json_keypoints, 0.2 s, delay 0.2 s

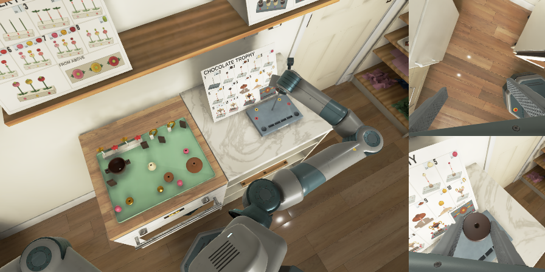R 212 -819 1106, 13 -58 -81, -98 -21 0, 56. L 560 554 1072, 0 0 -100, 0 -100 0, 128. Base. Camera 119 8 2063, 25 -38 -89, -85 -52 -2
{"right": {"points": [196.8, -749.7, 1203.1, 249.2, -811.0, 1106.5, 175.3, -827.2, 1106.4]}, "left": {"points": [559.7, 553.4, 1191.6, 559.5, 479.6, 1071.5, 559.5, 627.6, 1071.8]}, "base": [0.0, 0.0, 0.000]}

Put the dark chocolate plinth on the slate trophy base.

{"right": {"points": [196.8, -749.5, 1171.7, 246.1, -811.2, 1075.0, 178.7, -826.0, 1074.7]}, "left": {"points": [559.5, 553.5, 1191.7, 559.3, 479.5, 1071.7, 559.4, 627.5, 1071.8]}, "base": [0.1, 0.0, 0.000]}
